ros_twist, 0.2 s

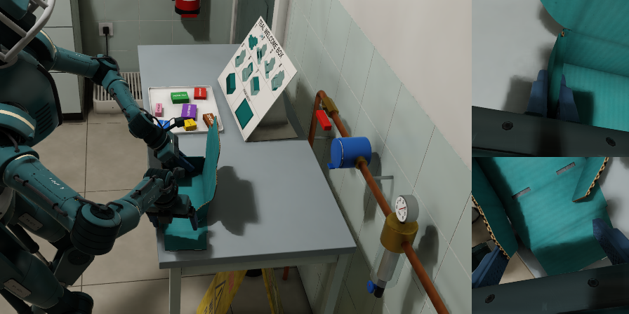R 447 -154 814, 23 24 -94, 93 -34 14, 101. L 514 105 809, 69 -5 -72, -7 -100 0, 8. Base. Camera 331 -1325 1948, 18 78 -60, 98 -17 7

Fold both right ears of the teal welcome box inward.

right_twist: {linear: {x: 0.062, y: 0.020, z: -0.002}, angular: {x: -0.13, y: -0.11, z: 0.51}}
right_gripper: {position: 0.091}
left_twist: {linear: {x: 0.000, y: 0.000, z: 0.000}, angular: {x: 0.00, y: 0.00, z: 0.00}}
left_gripper: {position: 0.000}
cmd_vel: {linear: {x: 0.000, y: 0.000}, angular: {z: 0.00}}
